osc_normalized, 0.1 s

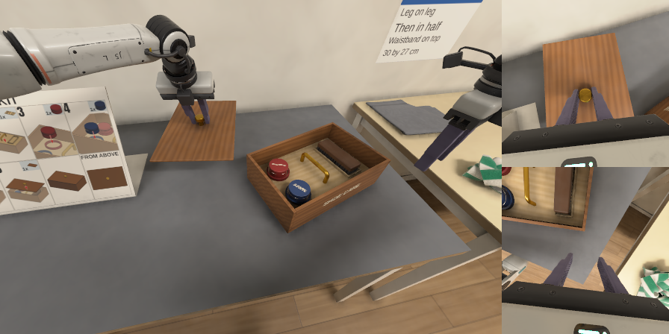R 481 -427 157, 1 0 -100, 48 -87 0, 62. L 680 158 142, 41 1 -91, 3 -100 0, 31. Base. Head 0 46. Camera 151 0 473, 69 0 -72, 0 -100 0

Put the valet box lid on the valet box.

[-0.035, -0.022, 0.001, 0.000, 0.000, 0.000, 0.03, -0.060, -0.155, 0.030, -0.001, 0.011, -0.123, 1.00, 0.000, 0.000, 0.000, 0.000, 0.000]
